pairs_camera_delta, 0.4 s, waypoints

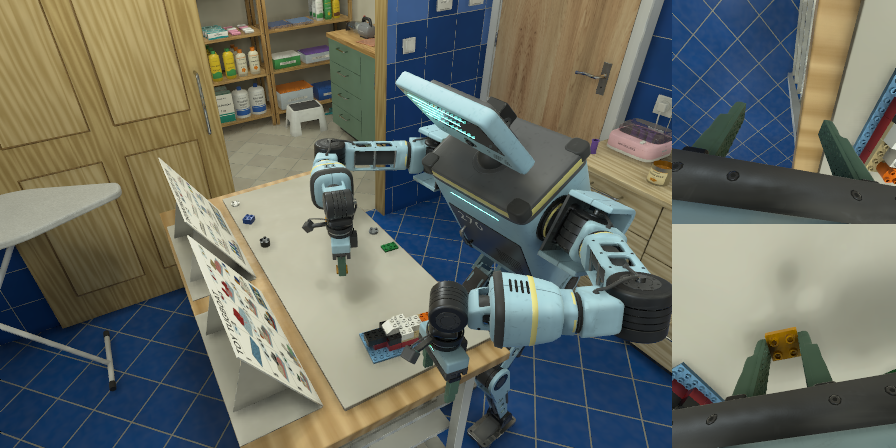R 16 119 1273, 5 81 59, -4 -58 81, 31. L 211 319 950, 4 82 58, -32 -54 78, 79. Base. Camera 1764, -5 -81 -58

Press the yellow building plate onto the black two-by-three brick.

R: position x=+50 y=+90 z=-129 rotation rx=-0.9 ry=-9.8 rz=-7.0 grip=-30 | L: position x=+0 y=+0 z=+0 | base forward=+0 left=+0 turn_left=+0.0
